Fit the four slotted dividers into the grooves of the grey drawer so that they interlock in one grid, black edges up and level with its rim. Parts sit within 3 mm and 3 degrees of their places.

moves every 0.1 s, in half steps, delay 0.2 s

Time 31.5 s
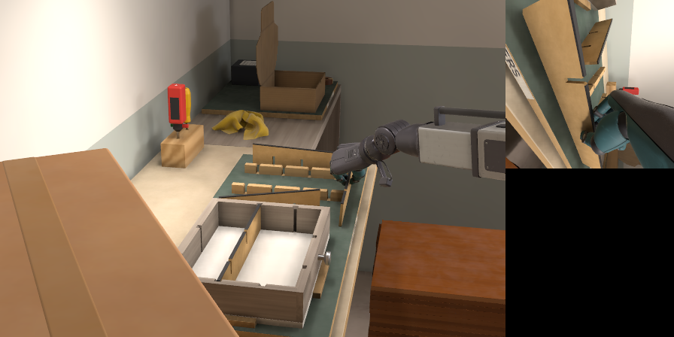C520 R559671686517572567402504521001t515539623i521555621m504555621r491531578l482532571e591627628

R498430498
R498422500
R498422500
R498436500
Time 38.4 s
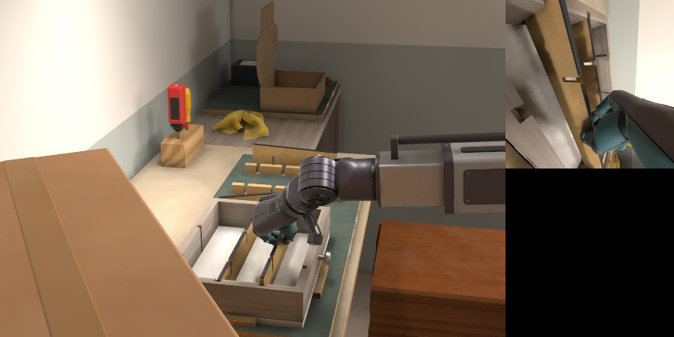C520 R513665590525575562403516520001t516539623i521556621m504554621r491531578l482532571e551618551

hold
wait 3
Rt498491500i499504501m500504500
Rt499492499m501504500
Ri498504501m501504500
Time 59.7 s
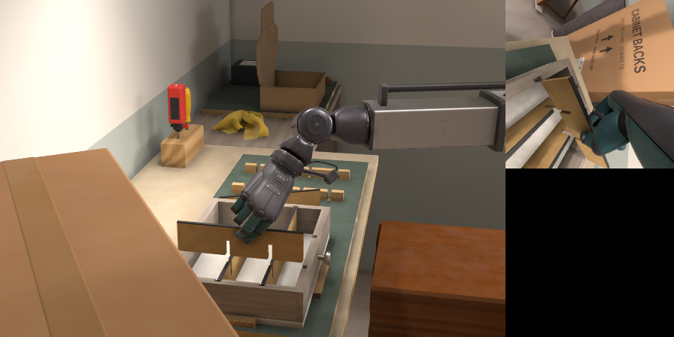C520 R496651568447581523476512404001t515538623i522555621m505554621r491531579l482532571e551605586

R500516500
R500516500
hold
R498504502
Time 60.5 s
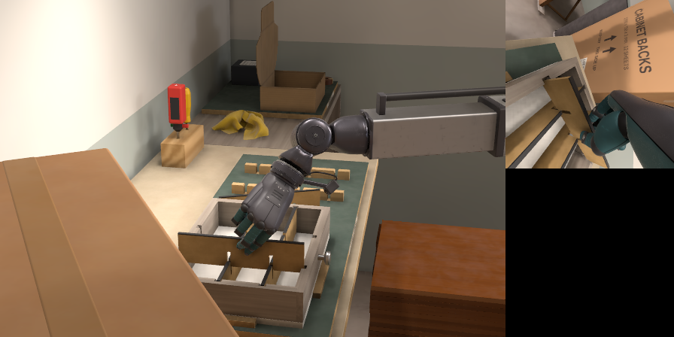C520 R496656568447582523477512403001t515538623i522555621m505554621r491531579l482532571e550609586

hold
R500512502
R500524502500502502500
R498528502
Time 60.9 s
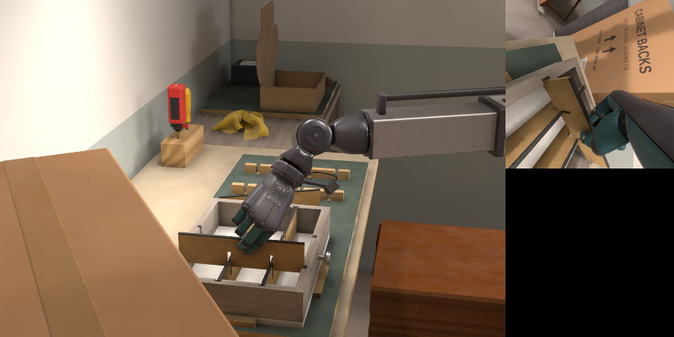C520 R496656567447582523477512403001t515538623i522555621m505554621r491531579l482532571e551609586

R500528500
R500528500
R500526500
R498526500
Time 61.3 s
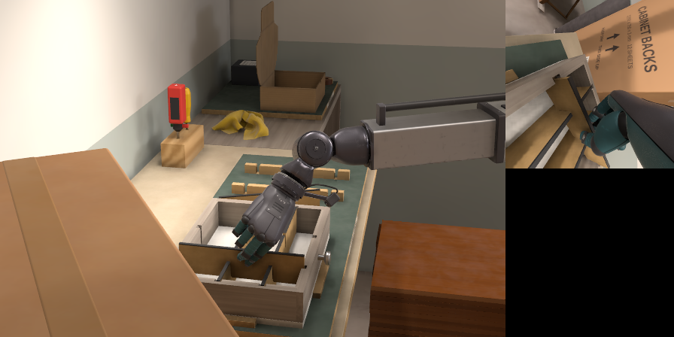C520 R496663568447581523476512404001t515538623i522555621m505554621r491531579l482532571e551614586

R500524500
R500514502
hold
hold
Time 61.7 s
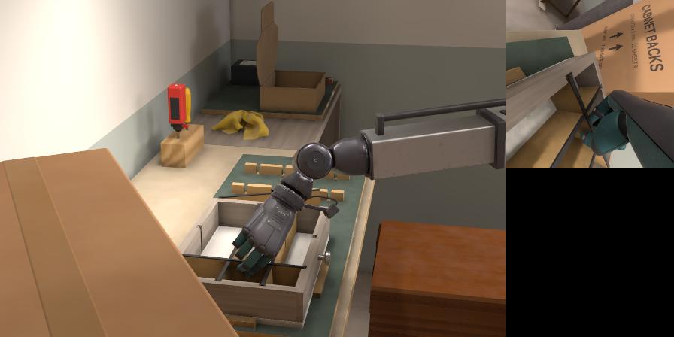C520 R496668568447581523476512404001t515538623i522555621m505554621r491531579l482532571e551619586

R500500500
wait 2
Rt498491500i500504501m500504500
Rt499492499i499504501m501504500
Rm501504500
Rt498491500i499504501m500504500
Rt499497500i500504501m499505501
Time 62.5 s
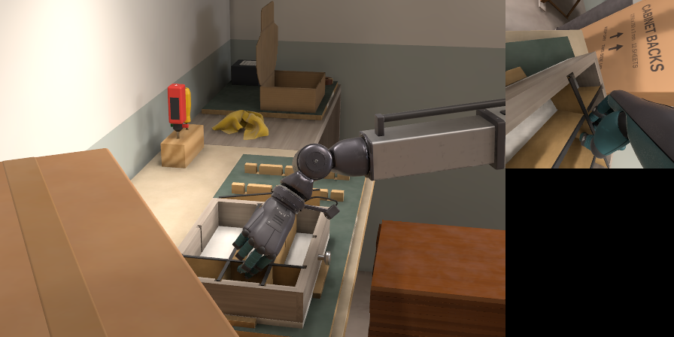C520 R496668568447581523476512404008t514534622i522557622m505556621r491531579l482532571e551619586

Rt499500500m499506502
Ri500504501m499505502
Ri500504501
Rt500501500
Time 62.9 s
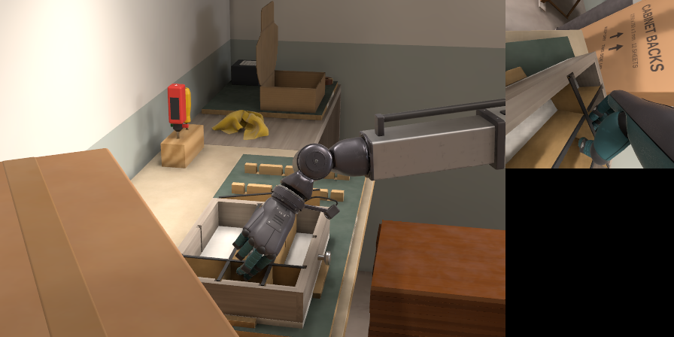C520 R496668568447581523476512404019t513529622i521562623m504563622r491531579l482532571e551619586

Ri500504501
Ri500504500
Ri500504500
R498496502
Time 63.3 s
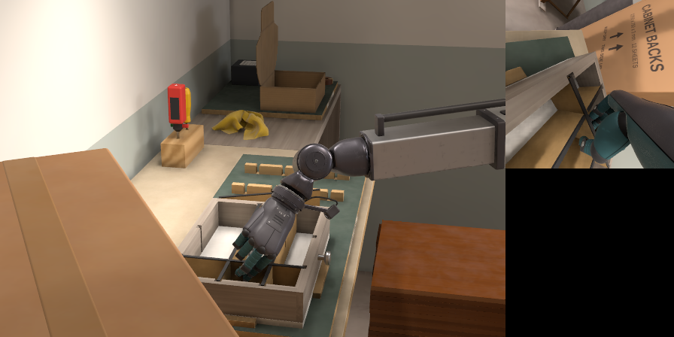C520 R496668568447581523476512404021t513530622i521566623m504565623r491531579l482532571e551619586

R498472502
R501448504i500501500
R506436527500496500500
R509436558500492502500
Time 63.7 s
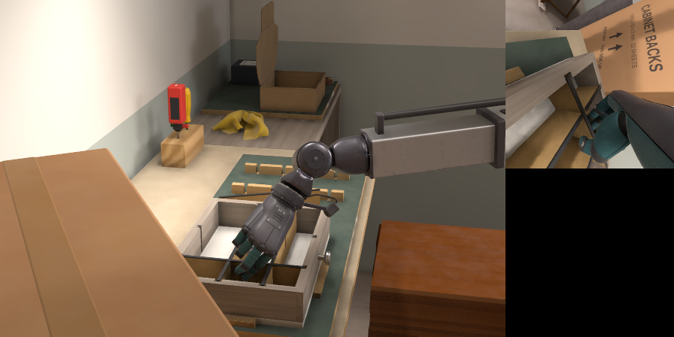C520 R496664568447581523476512404022t513530622i521569624m504565623r491531579l482532571e551614586

R514460585499488504500
R518482602499486506500
R517496608497486506500
R516502610497486504500
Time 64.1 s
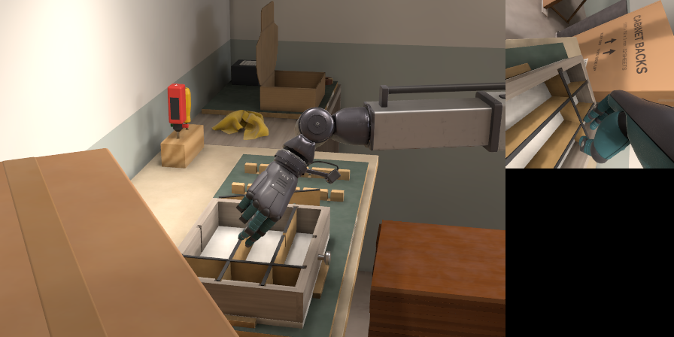C520 R498653579444580520482511402022t513530622i521570624m504565623r491531579l482532571e553607597

R517504608499486504500
R519502608499486504500
R519500608497486504500
R517502608497486506500
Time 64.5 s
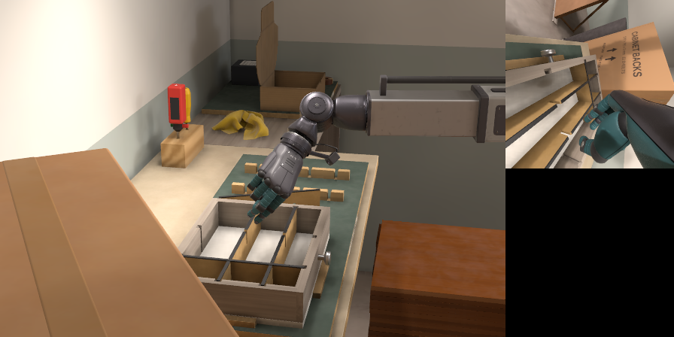C520 R502653602439578512492509401022t513530622i521570624m504565623r491531579l482532571e557608620

R517502608497486506500
R517502608497486504500
R517502606497486504500
R517506606497486504500
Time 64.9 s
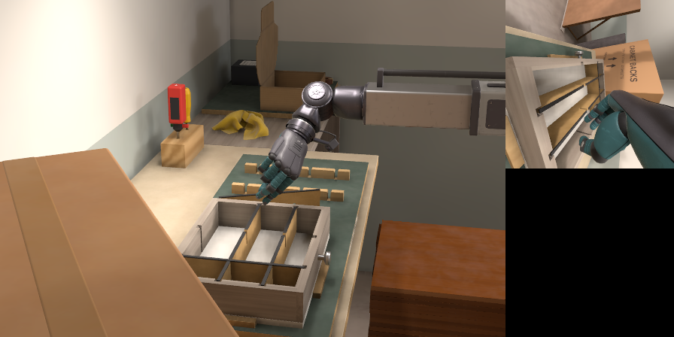C520 R506653626434575503503506400022t513530622i521570624m504565623r491531579l482532571e559610644

R516516602500486502500
R513528593500488502500
R509538566498492502500
R504538535500496500500
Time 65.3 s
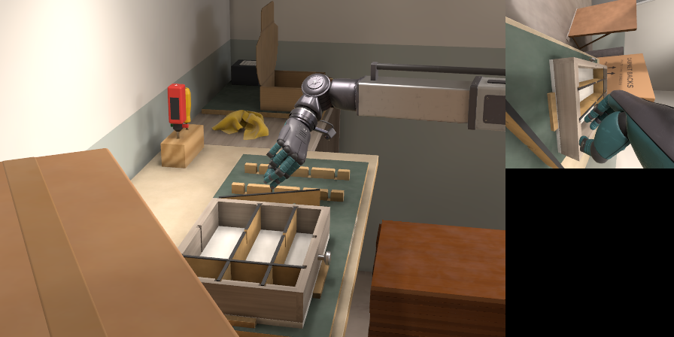C520 R510655652432573493515504401022t513530622i521570624m504565623r491531579l482532571e560614673

R502524514
R500508502500500500500
R498500498500500500500
R498500498
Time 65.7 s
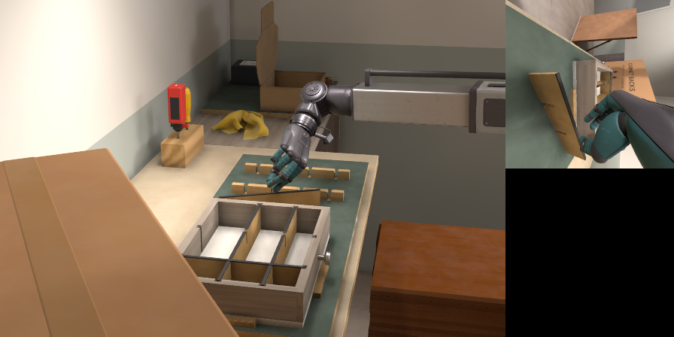C520 R512661659432572490518504402022t513530622i521570624m504565623r491531579l482532571e560619678

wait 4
R498500498
hold
hold
hold
R496514497
R496526497498500500500
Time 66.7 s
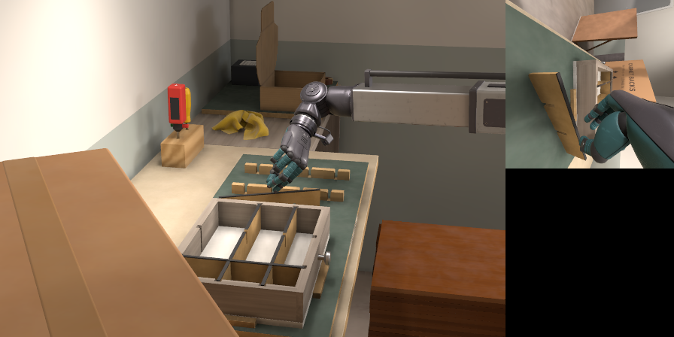C520 R511661659432572490518504402022t513530622i521570624m504565623r491531579l482532571e560619678

R496534499
R498536500
R498532498
R498524498
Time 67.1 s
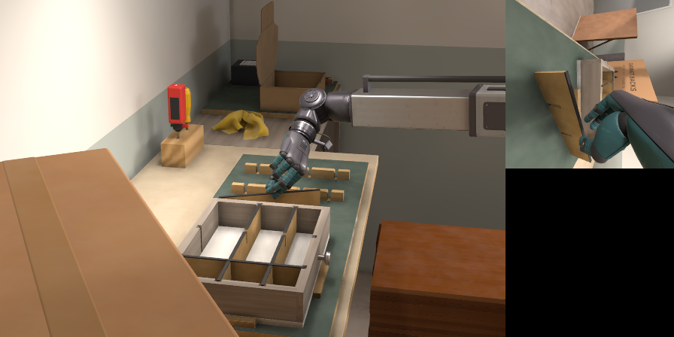C520 R511666658432572489518503402022t513530622i521570624m504565623r491531579l482532571e559623678

R500514500
R500506500
hold
hold
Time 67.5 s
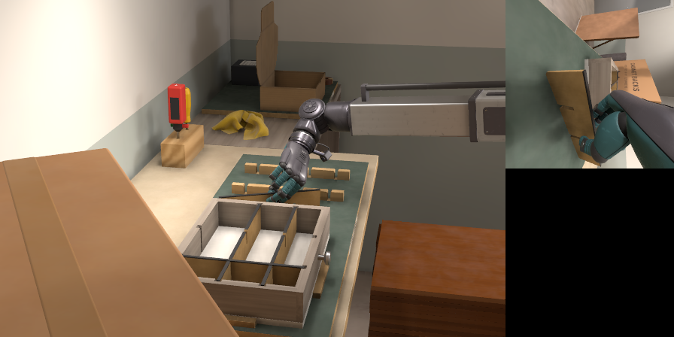C520 R511671658432572489518503402022t513530622i521570624m504565623r491531579l482532571e559628678

Rt501508500m500496500
Rt501510500i501491499m500494499
Rt501511499m500494499
Ri500491498m500493498
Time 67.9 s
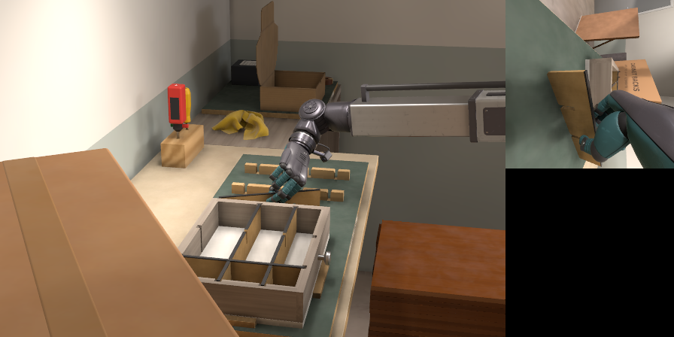C520 R511672658432572489518503402018t514533622i521570624m504563623r491531579l482532571e559628678

Ri499491498m500494498
Rt501504499i499491498m501493498
Rt501507498
Rt502510496i499492497
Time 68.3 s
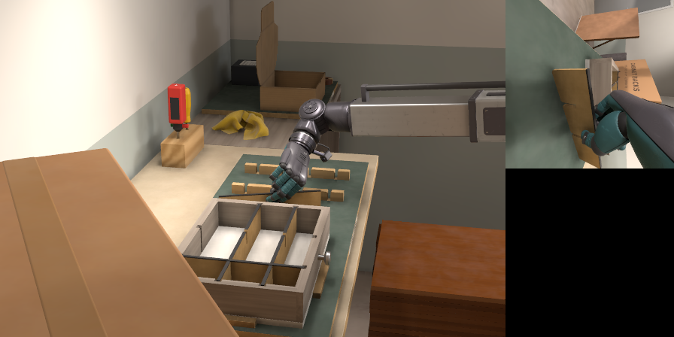C520 R511672658432572489518503402003t514539622i521559622m504557622r491531579l482532571e559628678

Rt502512495
Rt502514495
Rt502516494i500493498m500496498
hold
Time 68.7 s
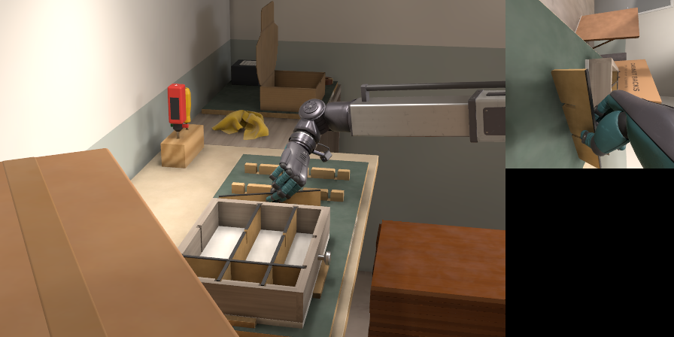C520 R511672658432572489518503402001t515539622i521557621m505555622r491531579l482532571e559628678

R498498498
R498486498
R500468500
R500448500
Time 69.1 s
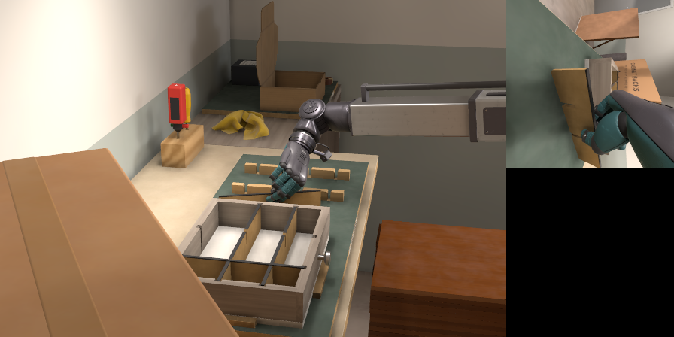C520 R511671658432572489518503402001t515541622i521558622m505556622r491531579l482532571e559628678

R500432498
R498422498
R498424500
R498438500
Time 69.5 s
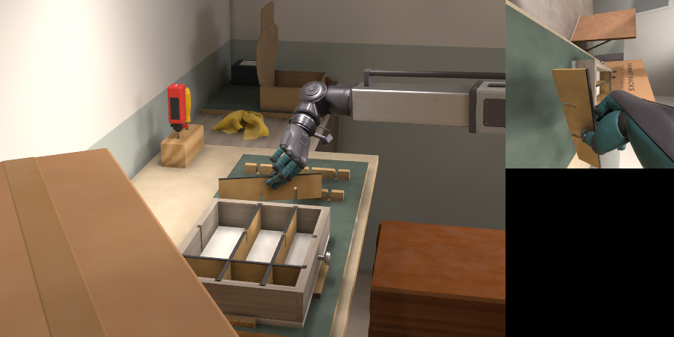C520 R511656658432572489518503402001t515541622i521558622m505556622r491531579l482532571e559615678

R500456498
R498476498
hold
hold
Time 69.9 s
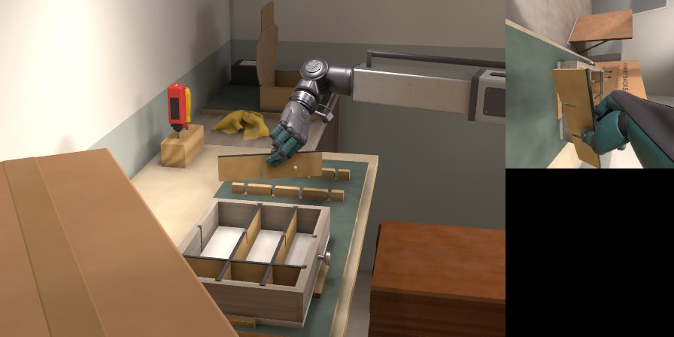C520 R511646658432572489518503402001t515541622i521558622m505556622r491531579l482532571e559606678

hold
hold
R497498479500504500500
R493496456500508500500
R488496435502510500500
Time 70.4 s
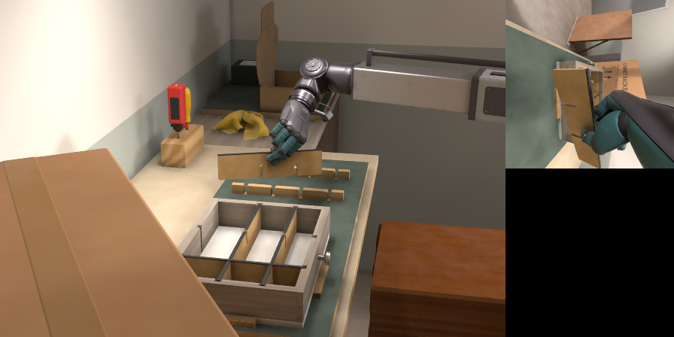C520 R511646658432572490518503402001t515541622i521558622m505556622r491531579l482532571e559606678

R485498418502512500500
R485500406502516500500
R486498402502516500500
R485498404502516500500
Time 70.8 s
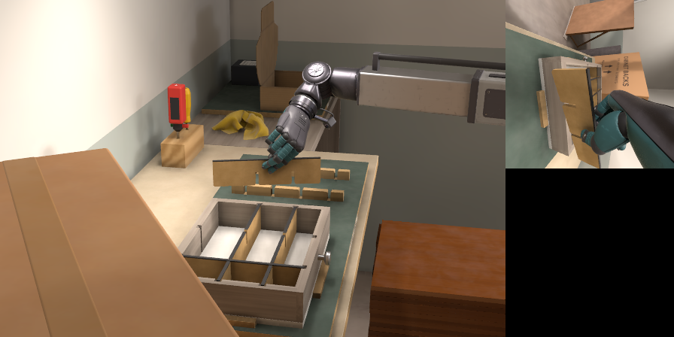C520 R508646643431573496509504401001t515541622i521558622m505556622r491531579l482532571e560606664

R483498404502516500500
R484500402502516500500
R485500404502516500500
R485500408502514502500
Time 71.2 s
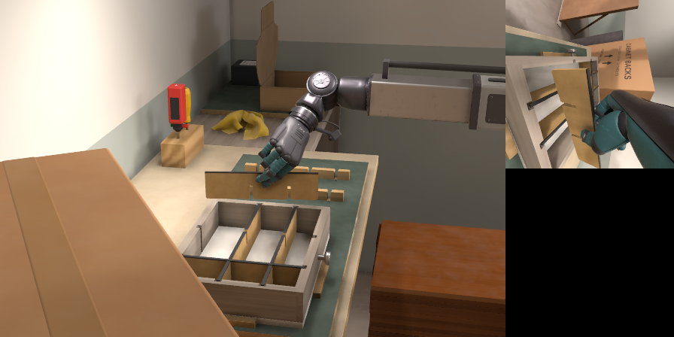C520 R505646622432573506497506400001t515541622i521558622m505556622r491531579l482532571e561605642

R485504418502512502500
R490512440502510500500
R494518463500506500500
R499512484
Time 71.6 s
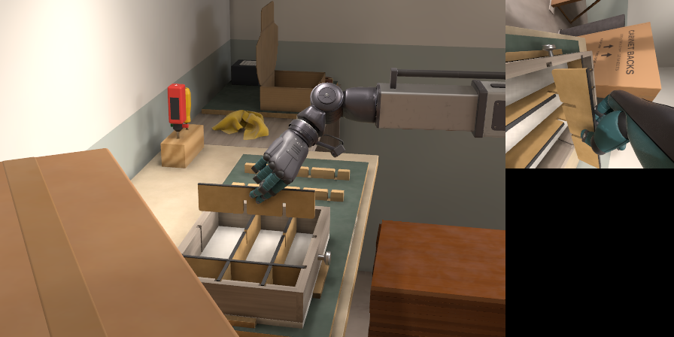C520 R502647604433572515486508401001t515541622i521558622m505556622r491531579l482532571e562605622

R499504496
hold
hold
hold
hold
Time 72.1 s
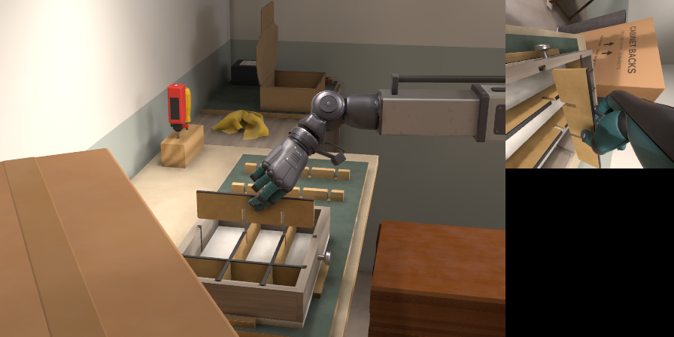C520 R501649600433572516484507402001t515541622i521558622m505556622r491531579l482532571e562607617

hold
R500502502
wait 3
R500506500
R502514498
R500516498
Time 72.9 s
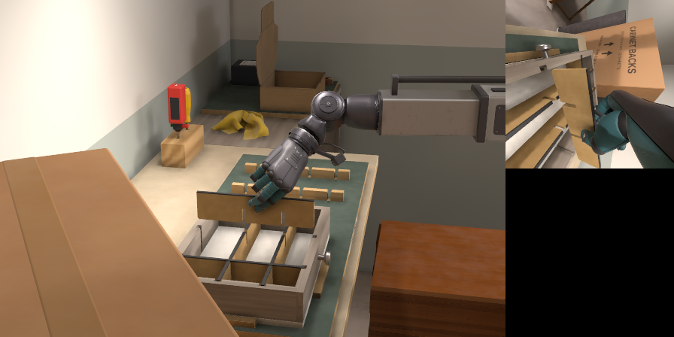C520 R501649600433572516484507401001t515541622i521558622m505556622r491531579l482532571e562608617

R500516500
R500516500
R500516500
R498518500
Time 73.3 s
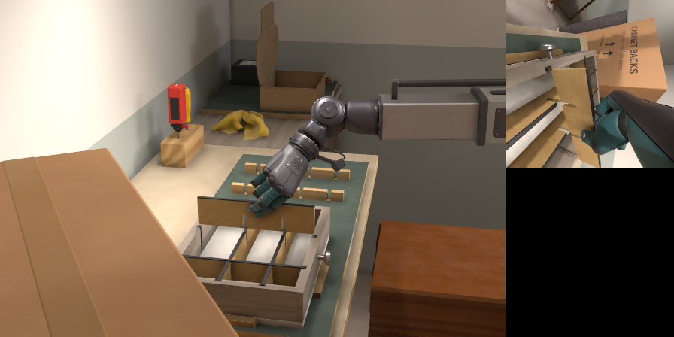C520 R502653600433572516484507401001t515541622i521558622m505556622r491531579l482532571e562611617

R498516500
R500510500
R500504500
hold
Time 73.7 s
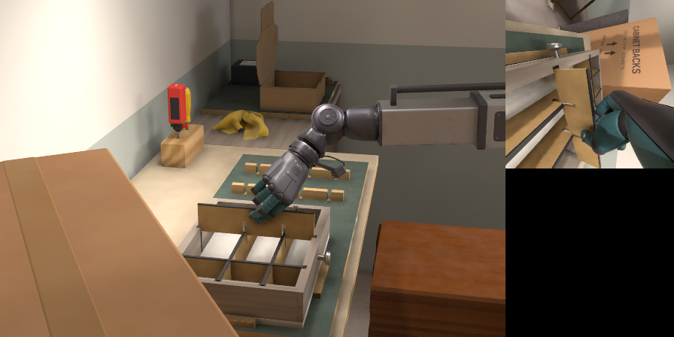C520 R502656600433572516484507401001t515541622i521558622m505556622r491531579l482532571e562613617

hold
hold
R500512500
R500524500
R498528500502500500500
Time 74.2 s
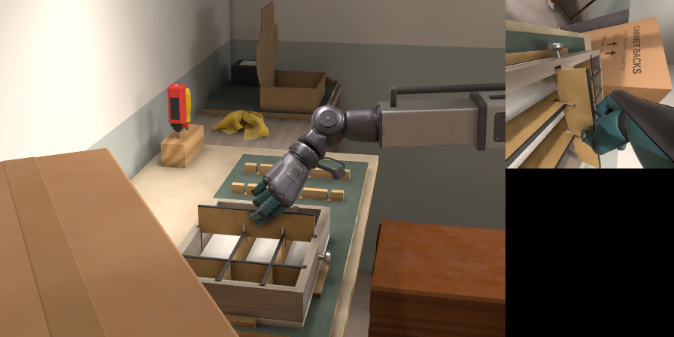C520 R502657600433572516484507401001t515541622i521558622m505556622r491531579l482532571e562614617

R498528500
R500528498
R500528500
R498528500
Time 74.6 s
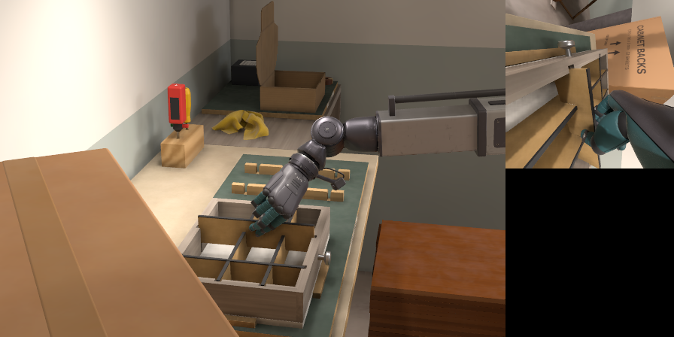C520 R502664600433572517484508402001t515541622i521558622m505556622r491531579l482532571e562620617

R498524500
R500512500
R500504500
hold
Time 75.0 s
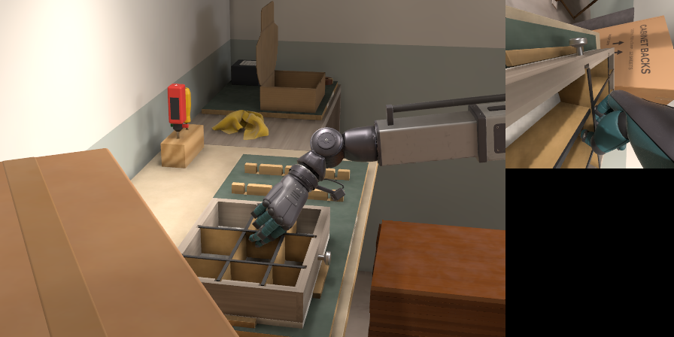C520 R502669600433572517484508402001t515541622i521558622m505556622r491531579l482532571e562624617

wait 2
Rt498491500i499504501m500504500
Rt499492500m501504500
Rt500493499m501504500
Rt499490500i500504501m500504500
Rt499495500i500504501m499505500
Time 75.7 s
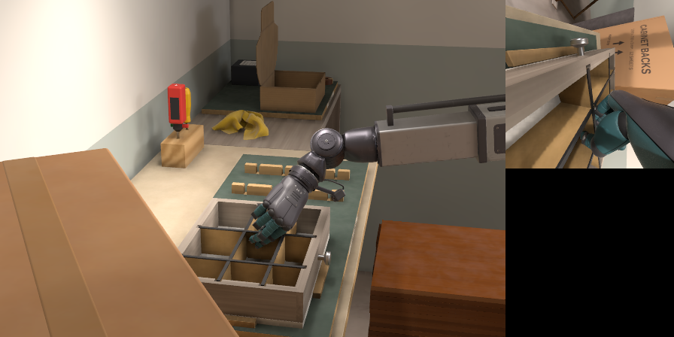C520 R502669600433572517484508402008t514536622i521560622m505559622r491531579l482532571e562624617

Rt498498500
Rt499501500i500504500
Ri501504500
Ri501504500
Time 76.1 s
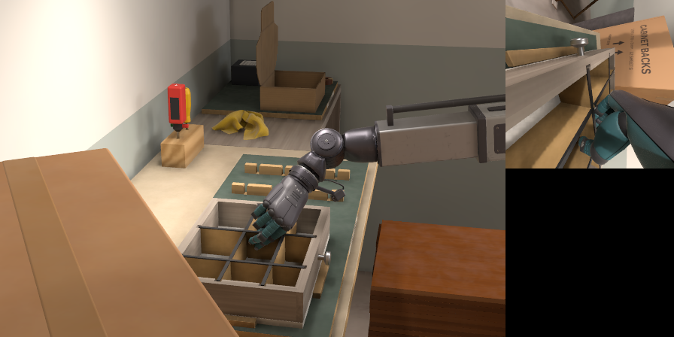C520 R502669600433572517484508402020t513529622i521565623m504564622r491531579l482532571e562624617

hold
Ri500501500m500500501
Ri500498500
R500496500
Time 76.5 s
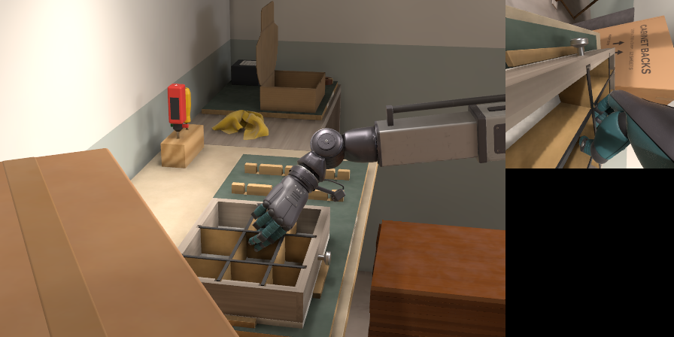C520 R502669600433572517484508402022t513530622i521569623m504565622r491531579l482532571e562624617

R500474500
R500446500
R504420501
R514406500
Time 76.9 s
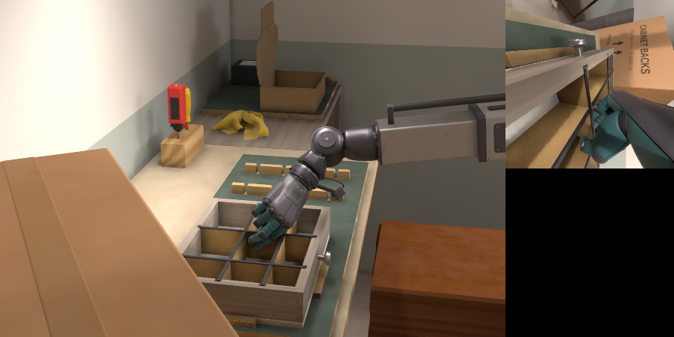C520 R502666600433572517485508402021t513530622i521567623m504565623r491531579l482532571e562622617

R536408502
R559418502
R577438502
R585456504
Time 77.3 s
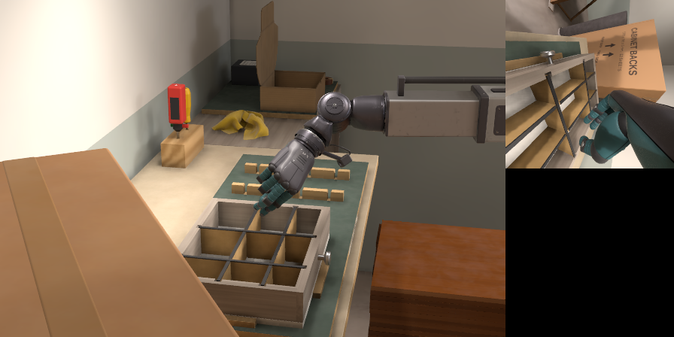C520 R508645600433572517484508402021t513530622i521567623m504565623r491531579l482532571e570602617

R572476504
R554490503
R528498501
hold
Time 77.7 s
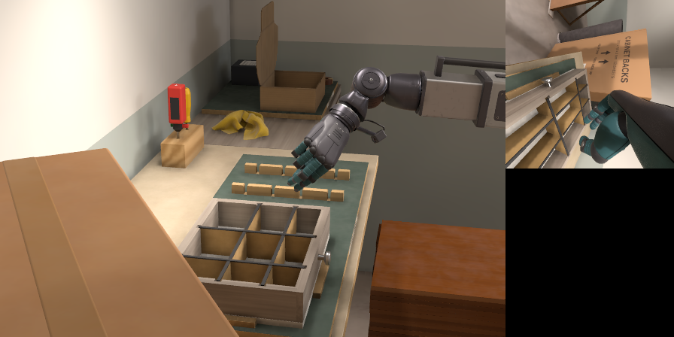C520 R524636601432572517484508402021t513530622i521567623m504565623r491531579l482532571e586597617

R498502500
hold
hold
hold
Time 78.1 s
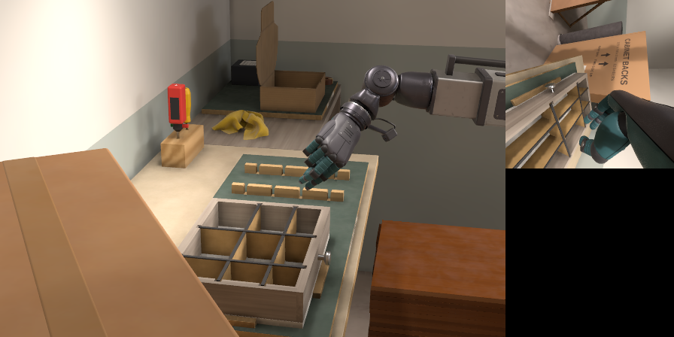C520 R527636601433572517484508402021t513530622i521567623m504565623r491531579l482532571e587597617

hold
hold
hold
hold
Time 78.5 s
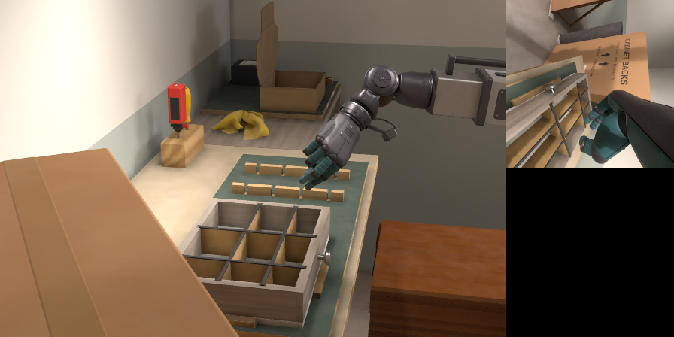C520 R527636601433572517484508402021t513530622i521567623m504565623r491531579l482532571e587597617

hold
hold
hold
hold
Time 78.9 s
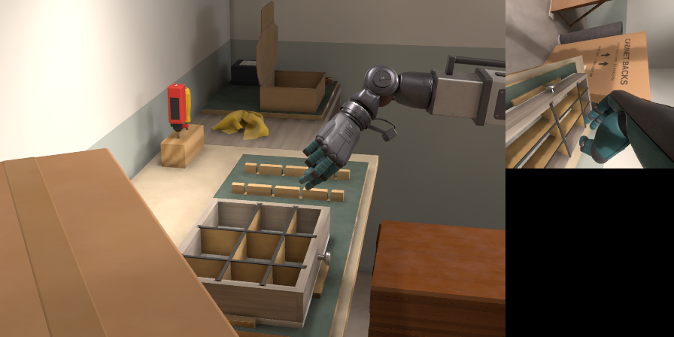C520 R527636601433572517484508402021t513530622i521567623m504565623r491531579l482532571e587597617

done
